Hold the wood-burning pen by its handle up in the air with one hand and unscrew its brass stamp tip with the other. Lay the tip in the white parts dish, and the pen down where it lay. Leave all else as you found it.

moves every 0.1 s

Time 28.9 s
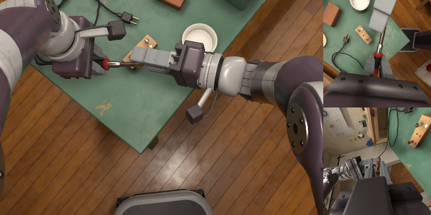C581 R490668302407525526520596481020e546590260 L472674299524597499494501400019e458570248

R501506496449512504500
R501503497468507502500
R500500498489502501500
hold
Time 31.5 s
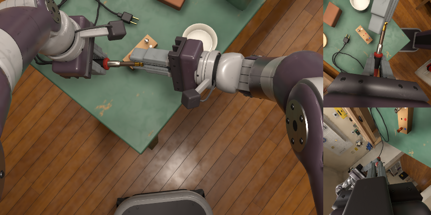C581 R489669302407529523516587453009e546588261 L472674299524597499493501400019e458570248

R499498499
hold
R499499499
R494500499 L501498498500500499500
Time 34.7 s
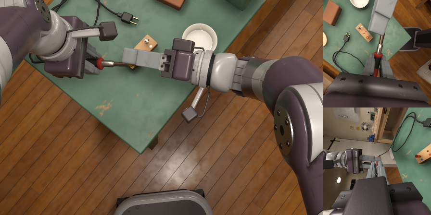C581 R485666302404517522523592531009e544594260 L469675299525597500491502400019e456571248

R487497496542491497500 L510495498
R487499496532493497500 L510495498499500497500
R488502498513498498500
hold
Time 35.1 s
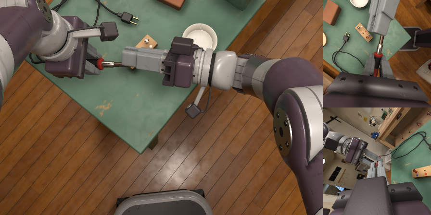C581 R485665302402512519521574564008e545596260 L470675299524597499491501400019e457571248

hold
R492502498 L507495499500500497500
R496501497 L504496499500499498500
R498500497 L502497499500499499500
R500500497500500500510 L500497500
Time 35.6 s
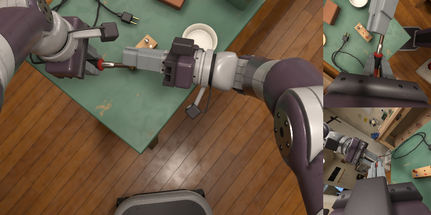C581 R485665302403512519522574564000e545596260 L470675299524597499491501400019e457571248

L500497501501498500500
L500497501
hold
R501499499496501501500
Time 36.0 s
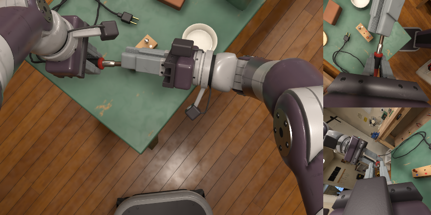C581 R485665301403512519522574564018e545596260 L470674299524597500492502400019e457570248

R502501501476506502500
R502504502455511504500
R502506501445513505500
R502506499443513505500
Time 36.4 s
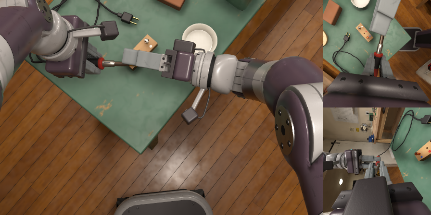C581 R486667302405519523523597512018e544593261 L470674299524597500492502400019e457570248

R502506498443514504500
R501506497447513504500
R501503497466508503500
hold
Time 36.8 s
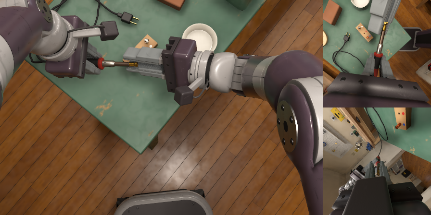C581 R486670301407531522513580442018e544589261 L470675299524597500492502400019e457570248

hold
R500499499
hold
R500500498500500500500
R500500497500500500482
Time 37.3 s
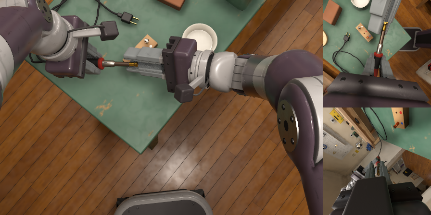C581 R487670301407531521513579441018e544589261 L470674299524597500492502400019e457570248

hold
hold
hold
R500499498502499500500
R500498499512497499500
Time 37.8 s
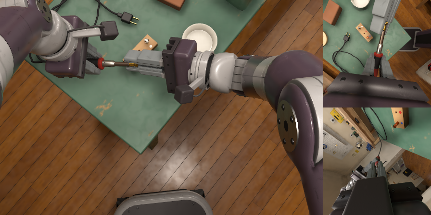C581 R487670301407531521513580442009e544589261 L470675299524597500492502400019e457570248

R500496500523495498500
R500495500528493497500
R500496500526493497500
R500497499516496498500
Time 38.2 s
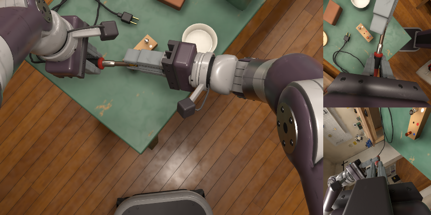C581 R486669301406525523519595475009e544590261 L470674299524597500493502400019e457570248

R500498499506499499500
hold
R500499499
hold
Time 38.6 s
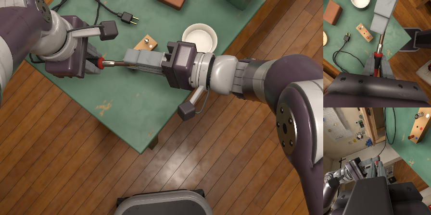C581 R486668301406525524520596480009e544591261 L470674299525597500493502400019e457570248

R497500500501504500500 L502498498499501500500
R494501500502507499500 L504498498499501499500
R492501500 L507497498500501498500
R489501500 L509496498500501497500
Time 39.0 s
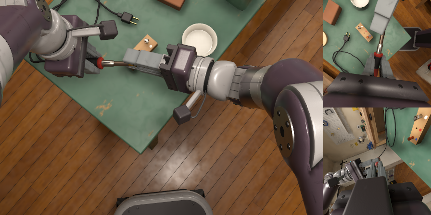C581 R486669302408525530520596481009e543590260 L469674299524597500492502400019e456571248

R489502500500501499500
L510497497
hold
hold
R488500500511498499500
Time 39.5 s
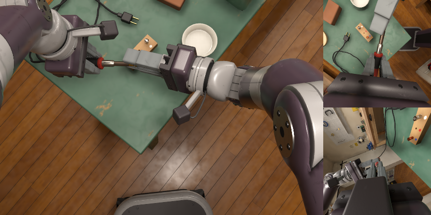C581 R486669302408525530520596480009e543589260 L469675299524597499492501400019e457571248

R487499500523495498500 L510496498500501496500
R486498499532493497500
R486497499537492496500 L510496497499501496500
R490496498539491496500
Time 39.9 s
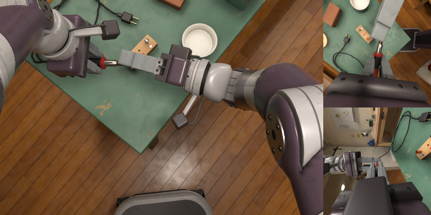C581 R484668302406516530523594524010e542594260 L471674299526597499491501400019e457571248

R494495497537491497500
R497496497530492498500 L503498498
R501496497522495499500 L502499498500500499500
R503496497513497500500 L500499498500500500500
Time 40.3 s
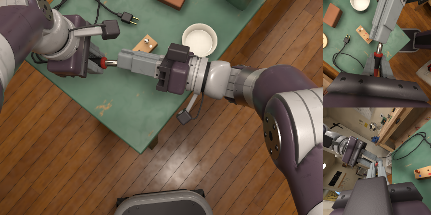C581 R483666301403508525522573564009e543599260 L471674299526596499492502400019e457570248

R505496498 L497500498500500501500
L496500499
hold
hold
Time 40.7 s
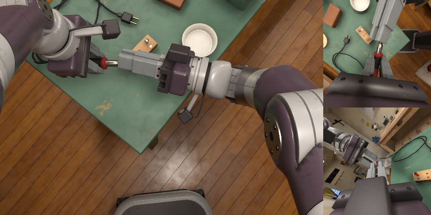C581 R483666301403506524521570568009e543599260 L471674299526596499492501400019e457570248

hold
R505497498500500500513
hold
hold
hold
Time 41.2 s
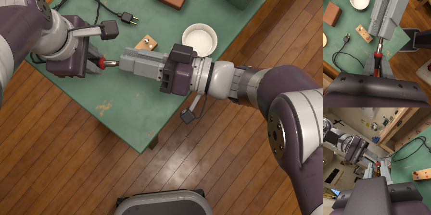C581 R484665301403507524522570568022e544598260 L470674299525597499492501400019e457571248

R502500500490502501500 L499499499500500501500
R506501501472506503500 L498500499
R507502501460509504500 L498500499501500501500
R506503500456510504500
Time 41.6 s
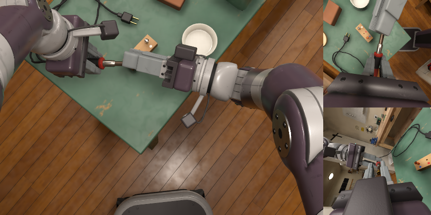C581 R486666301405513529523590537022e544595260 L470675299524597500492502400019e457571248

R505503499459510503500 L499498498
R504503499464508503500
R502502499475506502500
R501501499487503501500
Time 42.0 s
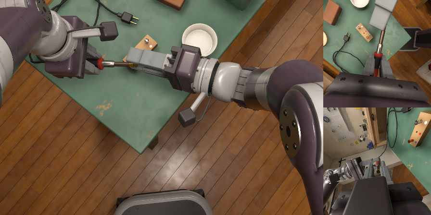C581 R488668301408524531520597484022e544589260 L470674299524597500492502400019e457570248

hold
R500499499
hold
hold
R499500500500502499500
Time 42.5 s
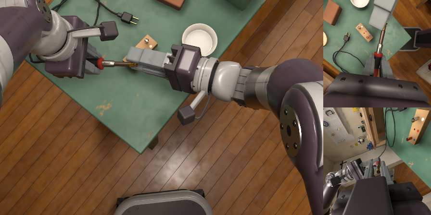C581 R488668302408525530520596481022e544589260 L470674299524597500492502400019e457570248

R499500502500504499500
R497501504500506499500
R496502505501509498500
R494503507501512497500
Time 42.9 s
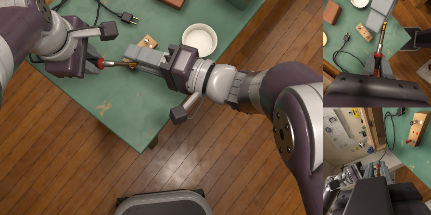C581 R487669304412527538520596479022e542588259 L470674299524597500492502400019e457570248

R494504509501515497500
R493504510501516497500
R494504510500516496503
R494505509500516496500
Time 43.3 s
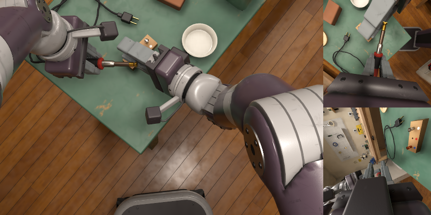C581 R484671308424531557520595475025e533587256 L469674299524597500492502400019e457570248

R494504509501516496500
R495503507501514497500
R497502505500512498500
R498502504500509498500
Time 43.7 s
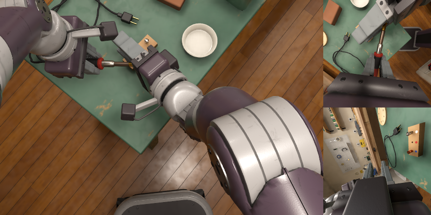C581 R482673312438534571519594472025e525587253 L469674299524597500492502400019e457570248

R499501502500505498500
hold
R500498499501501500500
hold
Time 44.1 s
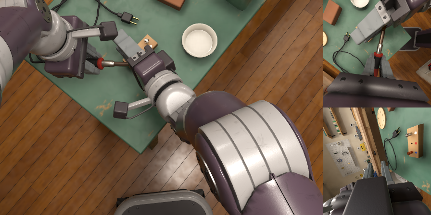C581 R482674313442534574519594471025e523587252 L469674299524597500492502400019e457570248

R500499499
R501499500500501500495
R501499501500502500500
R502499502501504499500
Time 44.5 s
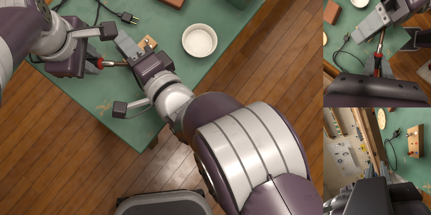C581 R482674313443534575519594471020e522587252 L469674299524597500492502400019e457570248

R503500503501507498500
R504500504502509497500
R503500504502508497500
R502500502501506498497
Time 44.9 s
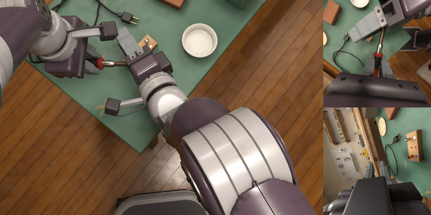C581 R483674315453534581519594471020e519588250 L469674299524597500492502400019e457570248

R501499501
hold
hold
R501499499500500500483
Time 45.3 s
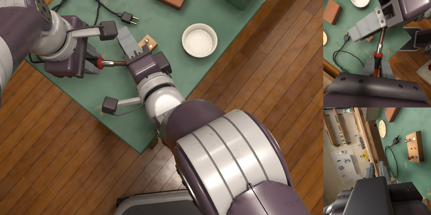C581 R483674315455535582519594471017e518588250 L469674299524597500492502400019e457570248

hold
R500499499 L501498499500500500500
hold
hold
R499500499 L503498499500500499500
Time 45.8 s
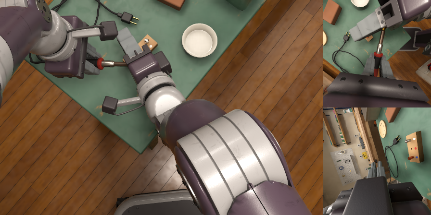C581 R483674316455535582519594471006e518588250 L469674299524597500492501400019e457570248

R497500500 L504498499500500498500
R496500500 L505497499500501498500
R495500500501501500500 L507497499500501497500
hold
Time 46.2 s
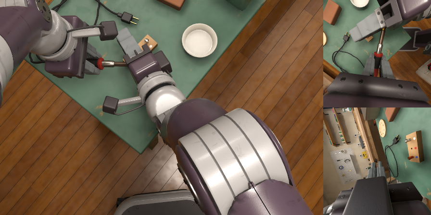C581 R483674316454535582519594471006e519588250 L470675299524597499492501400019e457571248

hold
hold
R494497502506501499500 L507496498
R492493503512500498500 L508496498500501497500
R492490503517499498500 L509496498
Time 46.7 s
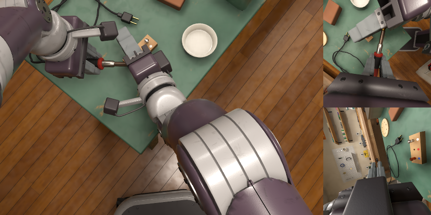C581 R483673316453529583520595478003e519590250 L470675299525597499491502400019e457570248

R491489502520498498500 L509496499
R490488501522498498500 L509496499500501496500
R489488499522497497500
R489488498521496497500
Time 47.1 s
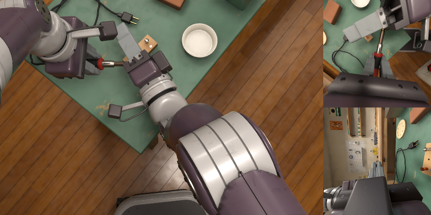C581 R482668317449507586523597506002e519598251 L470675299525597500493502400019e456570248

R489488497521496498500
R489488496521496498500
R489489495520497498500 L510495499500503497500
R490494496513498499500
